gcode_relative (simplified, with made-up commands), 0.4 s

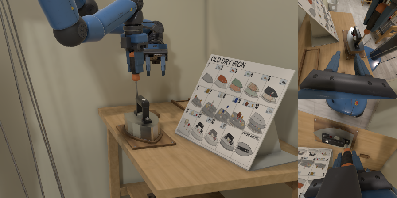R 442 112 1022, 3 0 -100, -44 90 -1, 30. L 543 222 989, -20 -76 -62, -97 26 0, 44. Base. Camera 72 -1555 1296, 23 95 -22, 97 -25 -3

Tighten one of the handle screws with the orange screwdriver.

T1 G91 G1 X0.1 Y-0.8 Z-8.0 A0.2 B0.2 C-1.0 S0.7
